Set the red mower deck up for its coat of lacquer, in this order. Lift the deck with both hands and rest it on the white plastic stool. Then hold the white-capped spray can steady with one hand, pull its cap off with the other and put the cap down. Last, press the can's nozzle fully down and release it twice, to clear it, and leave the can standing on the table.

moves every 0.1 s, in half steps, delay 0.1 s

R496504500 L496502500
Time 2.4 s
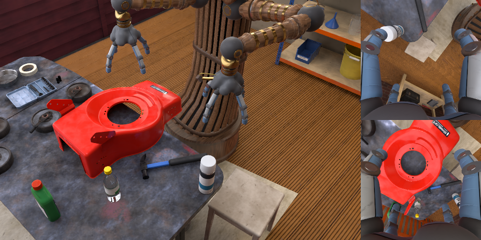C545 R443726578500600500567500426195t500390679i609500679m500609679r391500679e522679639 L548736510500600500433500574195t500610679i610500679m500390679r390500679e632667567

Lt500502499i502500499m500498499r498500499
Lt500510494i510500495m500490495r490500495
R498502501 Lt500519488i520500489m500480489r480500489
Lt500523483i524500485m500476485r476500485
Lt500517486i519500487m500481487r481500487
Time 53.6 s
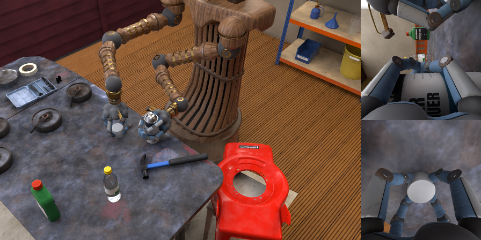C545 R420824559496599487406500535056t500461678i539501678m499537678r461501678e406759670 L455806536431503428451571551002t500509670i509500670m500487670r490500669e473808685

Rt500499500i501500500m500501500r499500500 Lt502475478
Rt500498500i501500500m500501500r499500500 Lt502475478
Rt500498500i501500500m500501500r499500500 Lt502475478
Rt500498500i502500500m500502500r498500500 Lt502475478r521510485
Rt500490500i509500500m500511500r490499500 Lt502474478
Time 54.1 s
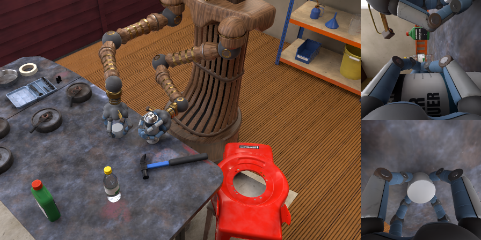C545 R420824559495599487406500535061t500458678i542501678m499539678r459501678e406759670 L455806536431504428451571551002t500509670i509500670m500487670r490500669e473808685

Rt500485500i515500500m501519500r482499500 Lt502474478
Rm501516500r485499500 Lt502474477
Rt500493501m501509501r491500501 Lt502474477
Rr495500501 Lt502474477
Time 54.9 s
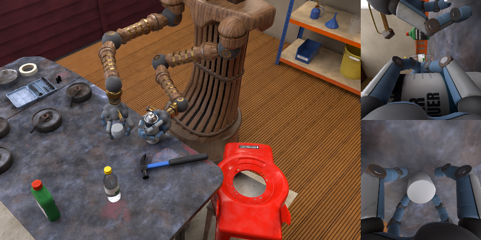C545 R420822559495599487406500535094t500443679i556501678m500557679r442500679e406759670 L455806536431504428451571551002t500509670i509500670m500487670r490500669e473808685

R499428498r501500500e504456498 Lt502474477
R499408498r502500500e508442499 Lt502474477
R499392498e512438497 Lt502474477
R501386497e517436495 Lt502474477
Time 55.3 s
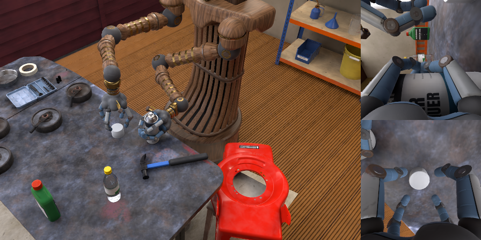C545 R420802559495599487406500535094t500443679i556501678m500557679r443500679e407748670 L455806536431504428451571551002t500509670i509500670m500487670r490500669e472808685

R503386497e523434492 Lt502474477
R517392493500496496500e529442485 Lt502474477r521511485
R540402487502492488500e538450477 Lt502474477
R566422480504490483500 Lt502474477
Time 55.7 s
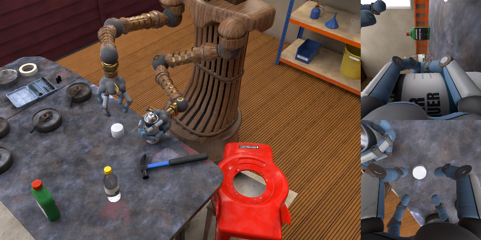C545 R425777558500599487405504532094t500443679i557501678m500557679r443500679e414735666 L455806536431503428451571551002t500509670i509500670m500487670r490500669e472808685

R586448476504486479500 Lt502474477
R597474471504482474500 Lt502474477
R600492470503482472500 Lt502474477
R600500470502484473500 Lt502474477r521511486
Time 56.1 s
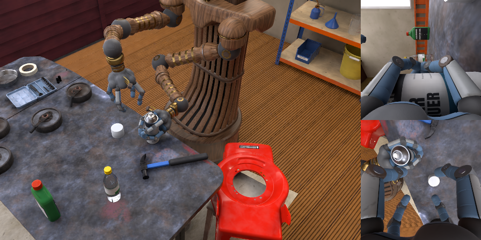C545 R447769553520598491405521521094t500443679i557501678m500557679r443500679e426735656 L455806536431504428451571551002t500509670i509500670m500487670r490500669e472808685

R596502474502484475500e548510464 Lt502474477
R578504479502486480500e542506471 Lt502474477i474511481
R554504483502490484500e534506479 Lt503474477
R528504490 Lt503474477
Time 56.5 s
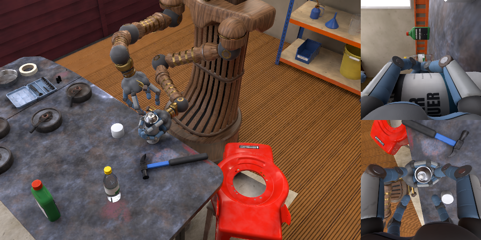C545 R465768549535593495407536511094t500443679i557501678m500557679r443500679e436737649 L455806536431504428451571551002t500509670i509500670m500487670r490500669e472808685

R511502495500498496500 Lt503474477
Lt503474477
Lt503474477
Lt503474477
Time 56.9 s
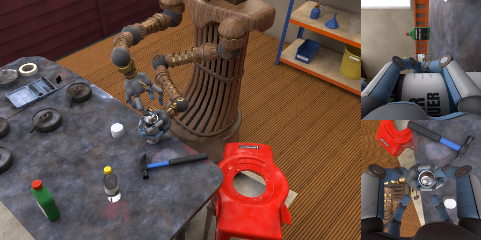C545 R466768548537593496408537511094t500443679i557501678m500557679r443500679e437737649 L455806536431504428451571551002t500509670i509500670m500487670r490500669e472808685

Rt500505501i499500502m500499501r502500501 Lt503474477
Rt500525503i492501504m500500505r500501505 Lt503474477
Rt500551499i484503510m499485509r515502509 Lt503474477
Rt500569485i478504509m499477509r523503508 Lt503474477i474510481
Rt500558479i481504505m499482506r518503506 Lt503474477r520512486
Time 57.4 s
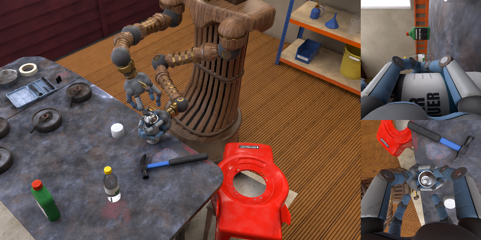C545 R466768548537593496408537511053t500480682i549502687m500553687r448501687e437737649 L455806536431504428451571551002t500509670i509500670m500487670r490500669e472808685

Ri487502501m500484501r515502501 Lt503474477
Rm500493499r509501499 Lm504511494
Rt500502498i496500499m500494498r508500498 Lt500475477i475509481r520511486
Rt500496504i490498490m500493491r516499488 Lr519511486
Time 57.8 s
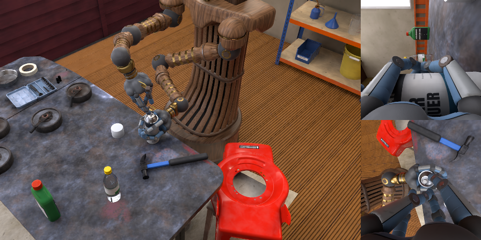C545 R466768548537593496408537511000t500525663i534505690m499535690r466504690e437737649 L455806536431504428451571551002t500509670i509500670m500487670r490500669e472808685

Rt500486510i494496470m500492472r506497471 Lt500476476i476509481r519510486
Rt500480513i499496452m501497451r496497452 Li477508481r518510486
Rt500482512i511497454m501504451r487498459 Lt500477477r517510487
Rt500483511i512498476m501500466r488499476 Li478507483r516509488
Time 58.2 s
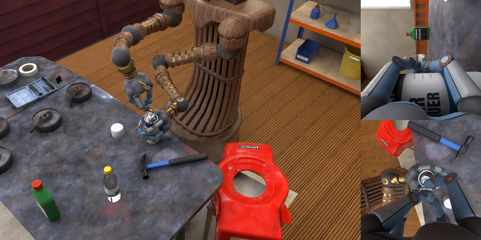C545 R466768548537593496408537511000t500513671i522501650m500529657r477501650e437737649 L455806536431504428451571551002t500509669i509500669m500487670r490500668e472808685

Rt500491504m500505487r493499493 Lt500478478i479507483m504511493
Rt500495502i505500497m500504496r496500496 Li480506484r515509489
Rr498500496 Lt500479479r514508489
R498508496 Lt500478480i480507485r515509490
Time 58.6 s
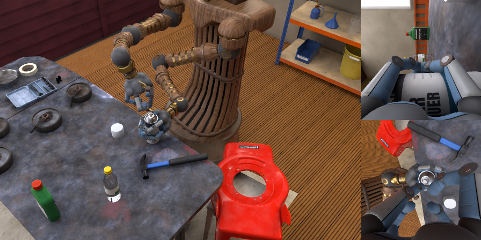C545 R466768548537593496408537511013t500500678i533500634m500533633r467500635e437737649 L455806536431504428451571551002t500509668i509500668m500488670r490500668e472808685

R500514496r499500498 Li479508485r516510490
R501522497 Lt500477481i478508485
R499530498 Lm504511494
R497534499 Lt500476480i477509484r517510489
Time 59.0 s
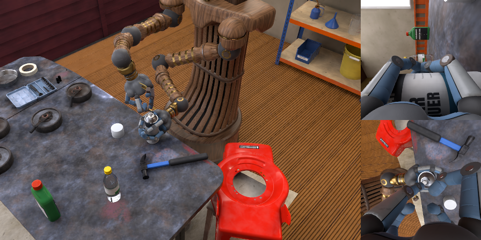C545 R467771548537593496408537511015t500500679i534500632m500534632r466500632e436740649 L455806536431504428451571551002t500510668i509500668m500488669r490501668e472808685

R497532499 Lr518511489
R497528499 Lt500475480m505512493
R497530499 Li476509483r518511488
R497530499
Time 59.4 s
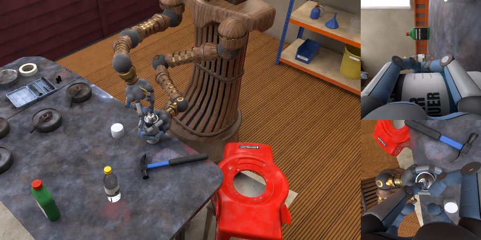C545 R467778548537593496408537511015t500500679i534500632m500534632r466500632e434744649 L455806536431504428451571551002t500510669i509501669m500488670r490501669e472808685

R497530499
R497534497t500501500 Lt503474478i475510482r519511487
R497538497 Lt503474478m505513492
R494540496 Lt503474479
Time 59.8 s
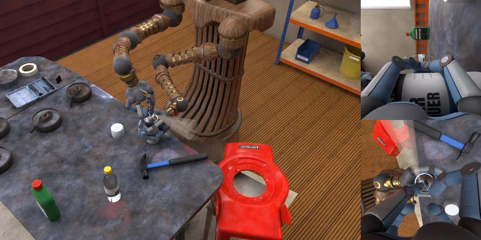C545 R467780548538592495408538510014t500501678i534500632m500534632r466500632e432746650 L455806536431504428451571550002t500510669i509501669m500488670r490501669e473808685

R494542496 Lt503474479
Rt500498501e491510504 Lt503474478
Lt503474478
R494534496 Lt503474478
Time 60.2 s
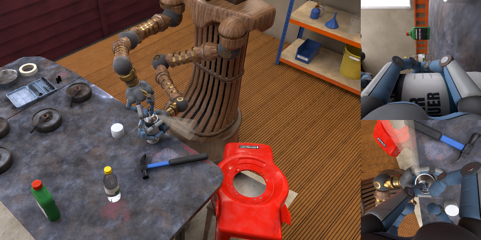C545 R467780548538592495408538510013t500501678i534500632m500534632r466500632e432745650 L455806536431504428451571550002t500510670i509501670m500488670r490501669e472808685

R494520496t500497502 Lt503474478
R496506495 Lt503474478i474510481r519512488
R498492496 Lt503474478
R499486498t500498501 Lt503474477
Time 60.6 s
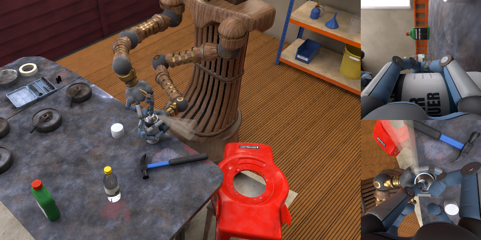C545 R467779548538593496408538510015t500499679i534500632m500534632r466500632e434744649 L455806536431504428451571550002t500510670i509501670m500488670r490501669e472808685

R499486498t500497501 Lt503474478r519511487
R499486498t500501499 Lt503474478
Lt503474478
Lt503474478
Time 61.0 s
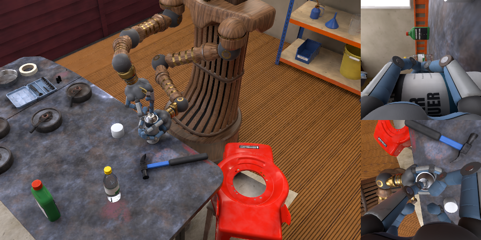C545 R467775548537593496408537511016t500498680i534500632m500534632r466500632e435742649 L455806536431504428451571551002t500510670i509501670m500488670r490501669e472808685

R497506499 Lt503474478
R497514499 Lt503474478
R497524499 Lt503474478
R497530499 Lt503474478
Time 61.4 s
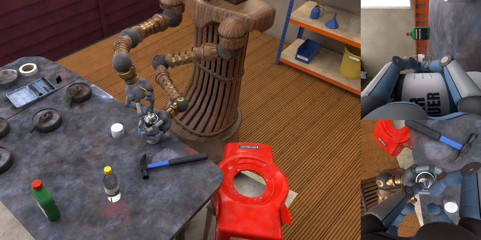C545 R467777548537593496408537511015t500499679i534500632m500534632r466500632e434744649 L455806536431504428451571551002t500510670i509501670m500488670r490501669e472808685

R497530499 Lt503474478
R497534499 Lt503474478
R498540496t500501500 Lt503474478
R497542497e486512508 Lt503474478
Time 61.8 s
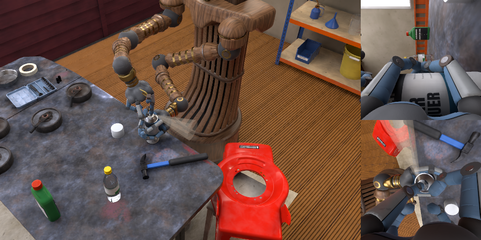C545 R467780548538592495408538510014t500500678i534500632m500534632r466500632e432746650 L455806536431504428451571550002t500510670i509501670m500488670r490501669e473808685

Re489510505 Lt503474478
Rt500498501 Lt504474478
Rt500498501 Lt504474478
Rt500497501 Lt504474478m505512493
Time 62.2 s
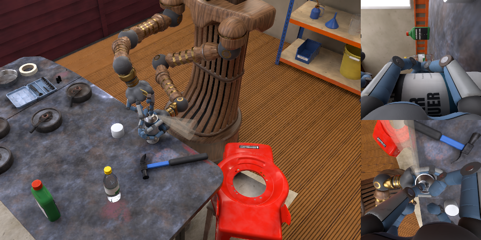C545 R467780548538592495408538510013t500502678i534500632m500534632r466500632e432745650 L455806536431504428451571550002t500510670i509501670m500488670r490501669e473808685

R494536496 Lt504474478
R494526496 Lt504474478
R496512495 Lt504474478
R497494497t500499501 Lt504474478
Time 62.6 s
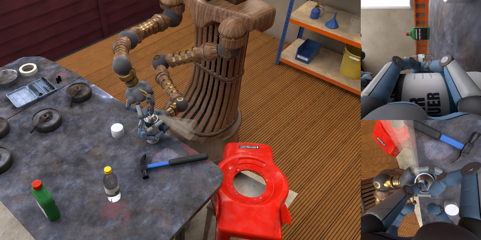C545 R467779548538592495408538510015t500499679i534500632m500534632r466500632e433745650 L455806536431504428451571550002t500510670i509501670m500488670r490501669e472808685

R498468501 Lt504474478
R501440506 Lt504474478
R504422529t500501500 Lt504474478
R506430560e447468543 Lt504474478
